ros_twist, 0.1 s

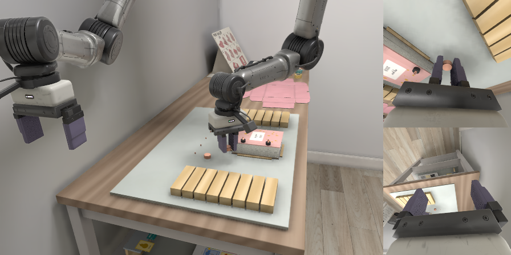R 580 -222 1005, 0 0 -100, 0 -100 0, 94. L 220 19 836, 0 0 -100, 60 -80 0, 20. Base. Camera 949 199 1224, -85 -34 -40, -34 94 -6

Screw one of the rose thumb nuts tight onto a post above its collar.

right_twist: {linear: {x: 0.000, y: 0.000, z: 0.000}, angular: {x: 0.00, y: 0.00, z: 0.00}}
right_gripper: {position: 0.094}
left_twist: {linear: {x: -0.111, y: 0.065, z: 0.112}, angular: {x: -0.02, y: 0.00, z: 0.66}}
left_gripper: {position: 0.000}
cmd_vel: {linear: {x: 0.000, y: 0.000}, angular: {z: 0.00}}
